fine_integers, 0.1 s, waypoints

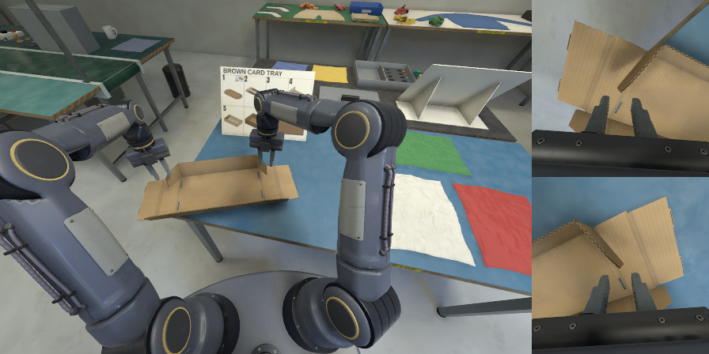R 527 -70 105, -14 5 -99, -30 -95 -1, 30. L 515 299 104, -13 -6 -99, 36 -93 1, 30. Base. Camera 48 -9 625, 61 -8 -78, -13 -99 0
52685,-7046,10471,-30667,4692,2222,2976,51540,29935,10449,30471,5719,-2186,2967,0,0,0

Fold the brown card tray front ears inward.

50800,-7740,10837,-30332,6689,1382,2976,50030,30504,10365,30078,7702,-1265,2967,-2,-1,0
